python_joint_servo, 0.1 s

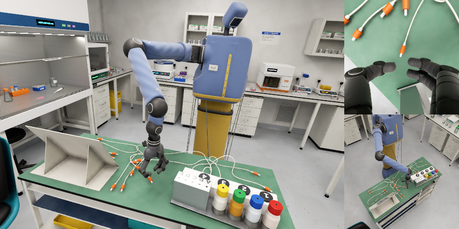R joints 97 27 -127 82 -57 10 -3, 866 -225 71, 0 1 -100, -85 52 1, 25, tips 0 -24 159, 15 23 160, -15 23 160. Torso joints 910. Base. Camera 1572 49 718, -89 -25 -38, -29 95 6
arm.servo_j([1.687, 0.479, -2.211, 1.435, -0.997, 0.178, -0.050])
arm.gripper.move(0.025)
arm.move_thumb(0.000, -0.024, 0.159)
arm.move_index(0.015, 0.023, 0.160)
arm.move_middle(-0.015, 0.023, 0.160)
torso.move(0.910)
base.move(0.000, 0.000, 0.000)

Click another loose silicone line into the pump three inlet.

arm.servo_j([1.665, 0.501, -2.208, 1.443, -0.987, 0.156, -0.024])
arm.move_thumb(0.000, -0.025, 0.159)
base.move(0.000, 0.000, -0.001)
